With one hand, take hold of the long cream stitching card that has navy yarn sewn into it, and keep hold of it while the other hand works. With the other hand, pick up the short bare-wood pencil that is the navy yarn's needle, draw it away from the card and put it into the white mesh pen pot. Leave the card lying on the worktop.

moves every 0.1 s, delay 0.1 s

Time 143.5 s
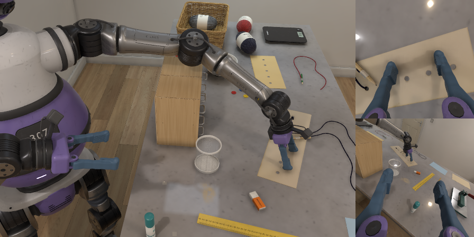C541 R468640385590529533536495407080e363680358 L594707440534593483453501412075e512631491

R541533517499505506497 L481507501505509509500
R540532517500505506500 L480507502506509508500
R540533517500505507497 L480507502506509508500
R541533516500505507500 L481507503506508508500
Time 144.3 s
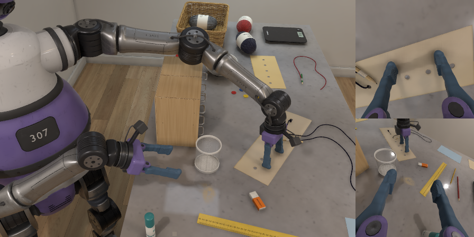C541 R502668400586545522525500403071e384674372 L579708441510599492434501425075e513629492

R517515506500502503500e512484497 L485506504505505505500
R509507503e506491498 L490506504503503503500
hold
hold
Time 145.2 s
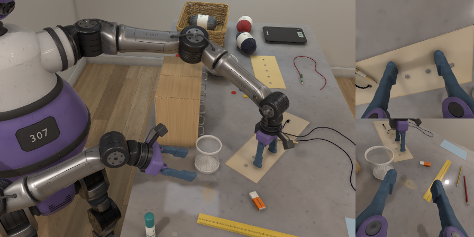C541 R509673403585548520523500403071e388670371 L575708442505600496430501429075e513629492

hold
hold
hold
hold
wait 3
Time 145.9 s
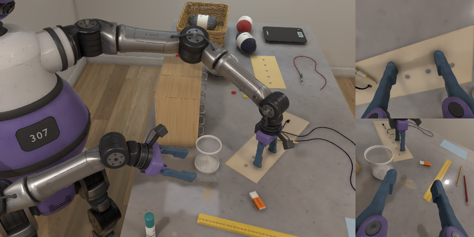C541 R509673403585548520523500403071e388670371 L575708442505600496430501429075e513629492

hold
hold
hold
hold
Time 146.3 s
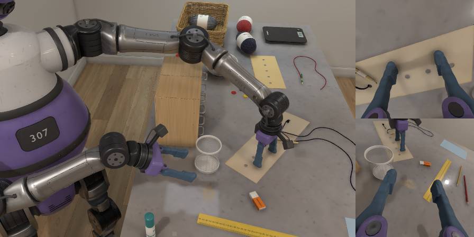C541 R509673403585548520523500403071e388670371 L575708442505600496430501429075e513629492

hold
hold
hold
hold
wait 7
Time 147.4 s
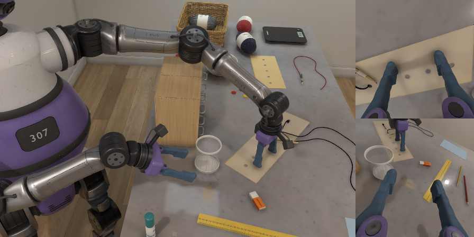C541 R509673403585548520523500403071e388670371 L575708442505600496430501429075e513629492

hold
hold
hold
hold
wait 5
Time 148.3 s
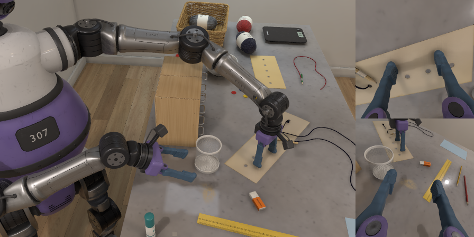C541 R509673403585548520523500403071e388670371 L575708442505600496430501429075e513629492

hold
hold
hold
hold
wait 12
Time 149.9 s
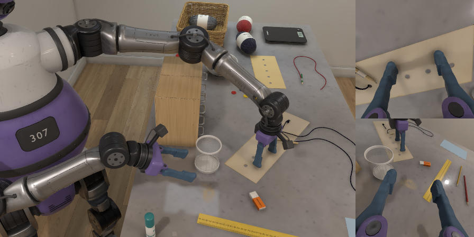C541 R509673403585548520523500403071e388670371 L575708442505600496429501429075e513629492

hold
hold
hold
hold
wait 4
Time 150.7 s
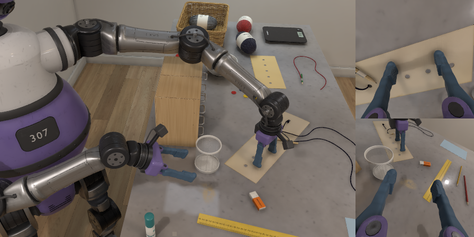C541 R509673403585548520523500403071e388670371 L575708442505600496429501429075e513629492

R503504500500501500496 L496506495
R505508501500501500492 L492506488
R505512501 L488506484
R506514500500500500495 L487506484
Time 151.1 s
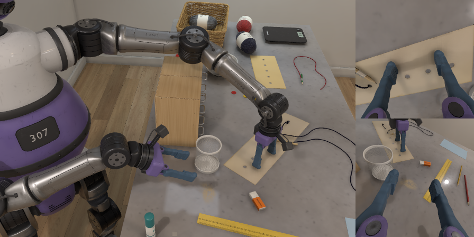C541 R510675403586548519522500402063e388670372 L573708439505600496429501429075e513629491

R507516501e503497500 L486506485
R508518502500499500494e504493497 L486506485
R509520500e504496501 L485506485
R509521500500500501493 L484506484
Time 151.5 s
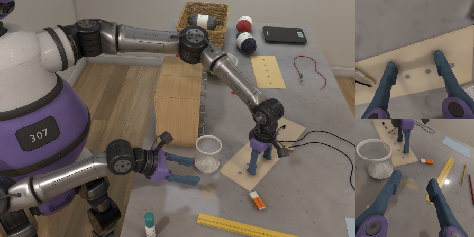C541 R513683404585548520523500403052e389669373 L567708432505600496430501429075e513628490

R509522501 L482506482
R509521501500500500495 L480506479
R508519501 L478506477
R507518501500500500497 L478506477e500497487
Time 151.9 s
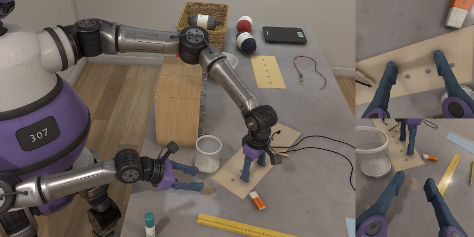C541 R517692404585549520523500403040e392669377 L560708424505600496429501429075e513627487

R506515501 L478506478
R506512500 L479506479
R505510499 L481506481
R503507500 L483506484
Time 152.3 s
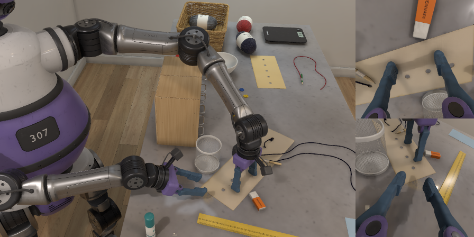C541 R519698405585548520523500403037e393669380 L551708415505600496429501429075e512626482

R502504500 L489506491
R501502500500501500497
L498506499
hold
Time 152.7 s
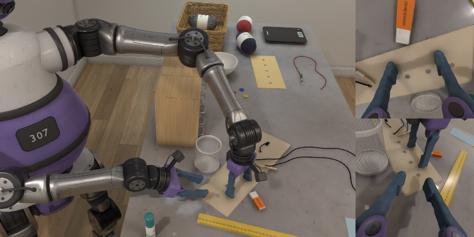C541 R520699405585548519522500402034e394669381 L548708412505600496429501429075e512626481

hold
hold
hold
hold
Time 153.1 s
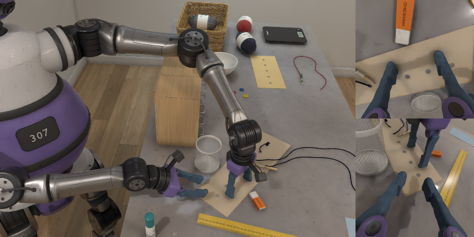C541 R520699405585548519522500402034e393669381 L548708411505600496429501429075e512626481

hold
hold
hold
hold
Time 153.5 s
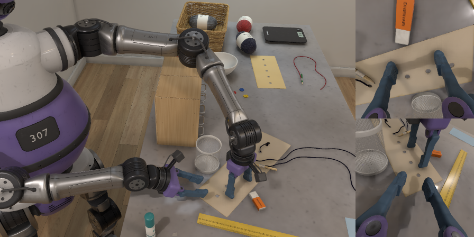C541 R520699405585548519522500402034e393669381 L548708411505600496429501429075e512626481

hold
hold
hold
hold
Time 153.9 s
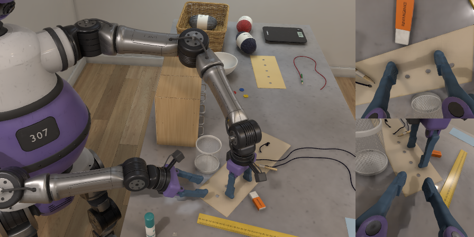C541 R520699405585548519522500402034e393669381 L548708411505600496429501429075e512626481

hold
hold
hold
hold
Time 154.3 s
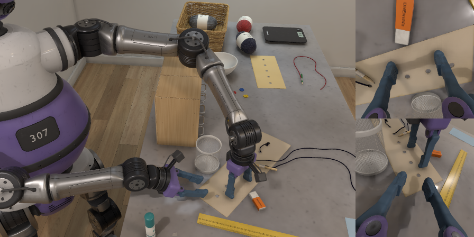C541 R520699405585548519522500402034e393669381 L548708411505600496429501429075e512626481

hold
hold
hold
hold
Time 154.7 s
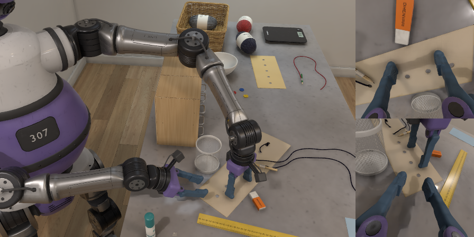C541 R520699405585548519522500402034e393669381 L548708411505600496429501429075e512626481

hold
hold
hold
hold
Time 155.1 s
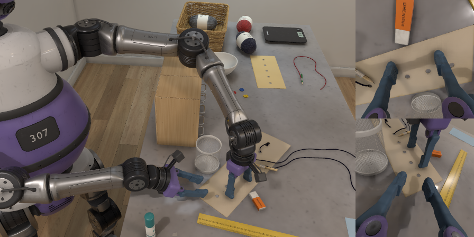C541 R520699405585548519522500402034e393669381 L548708411505600496429501429075e512626481

hold
hold
hold
hold
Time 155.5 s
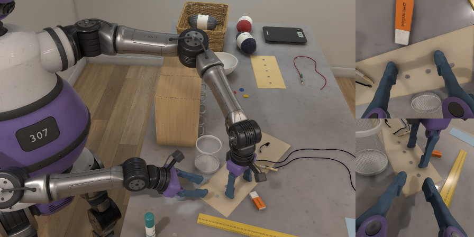C541 R520699405585548519522500402034e393669381 L548708411505600496429501429075e512626480

hold
hold
hold
hold
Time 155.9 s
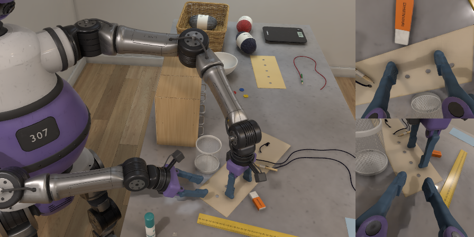C541 R520699405585548519522500402034e393669381 L548708411505600496429501429075e512626480

hold
hold
hold
hold
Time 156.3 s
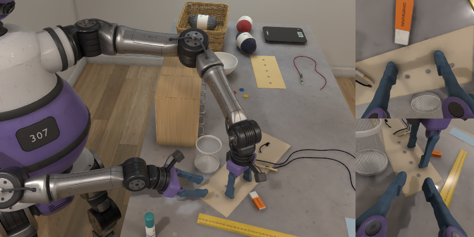C541 R520699405585548519522500402034e393669381 L548708411505600496429501429075e512626480

hold
hold
hold
hold
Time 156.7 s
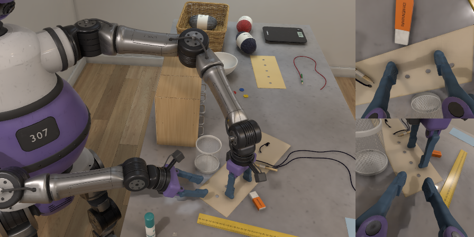C541 R520699405585548519522500402034e393669381 L548708411505600496429501429075e512626480

hold
hold
hold
hold
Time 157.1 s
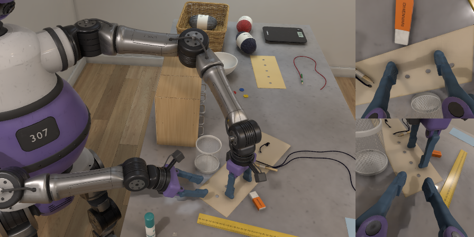C541 R520699405585548519522500402034e393669381 L548708411505600496429501429075e512626480

hold
hold
R504508500 L500494502500495499493
R506514501 L501485502499492498500
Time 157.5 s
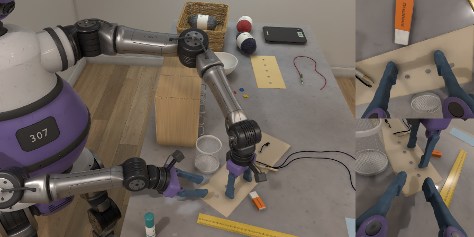C541 R520699405586548519522500402034e394669381 L548708411505600497430501429075e512625481

R504509501e505492500 L502486501499494498500
R500502501e504489492 L500494501
R499501499e503489490 L500499500500500500500
R500501500e504489491
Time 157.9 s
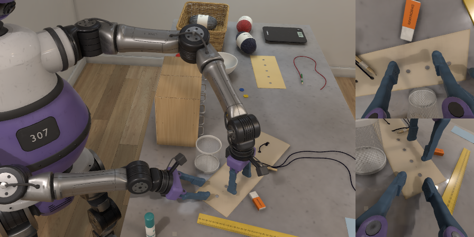C541 R521703405586548519522499402034e396665380 L548703412507600496435502424068e513623483

R500502500e504490493 L504498502499498499490
R500507500 L514490508498492497500
R500511500 L526487515497486496489
R500513501 L535493521496484495500
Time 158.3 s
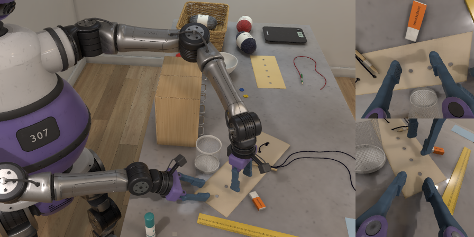C541 R521705405586548519522500402034e397662379 L553700414510599495442502419054e513622486

R500512501 L540499525497484495490
R500512500 L541502525497485495500
R500511500500500502500 L538503522497486495495
L530503517498489496500
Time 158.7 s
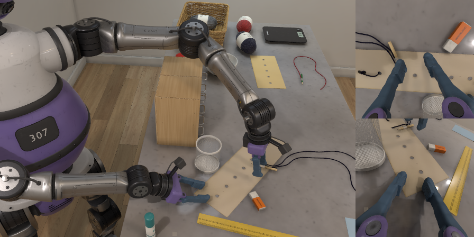C541 R521706405586547519522500402034e397662380 L569699425519598493463501407033e513623490

L521501512498493497500
L511501505
L504502501500499500500
hold
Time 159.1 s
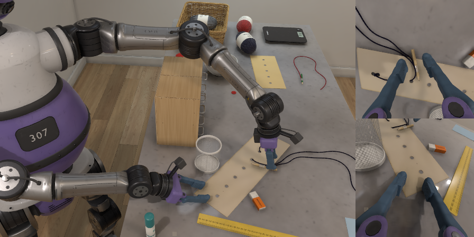C541 R521706405586547519522500402034e397662380 L577699429523597493472500404032e513624491

R499511500500500502497
hold
hold
hold
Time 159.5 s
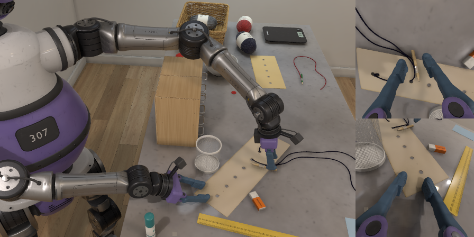C541 R522706405586547520522500402032e397662380 L576699429523597493472500404032e513624491

hold
hold
hold
hold
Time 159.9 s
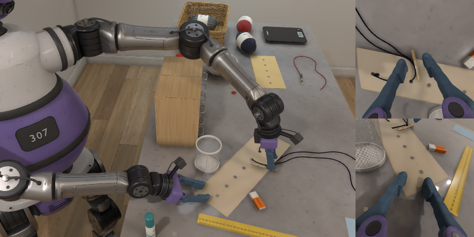C541 R522706405586547520522500402032e397662380 L576699429523597493472500404032e513624491

L502502499
L503503499
hold
hold
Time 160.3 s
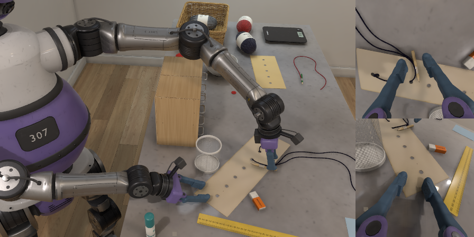C541 R522706405586547520522500402032e397662380 L577700429523597493472500404032e513624490

hold
hold
hold
hold
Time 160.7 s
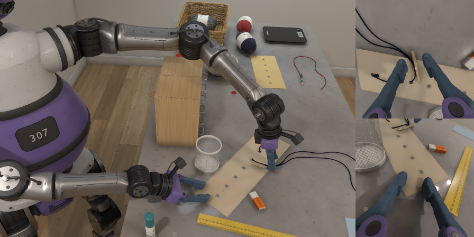C541 R522706405586547520522500402032e397662380 L577700429523597493472500404032e513624490

hold
hold
hold
hold
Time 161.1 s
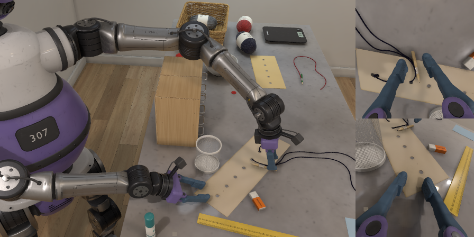C541 R522706405586547520522500402032e397662380 L577700429523597493472500404032e513624490

hold
R499511499
L501502500
hold
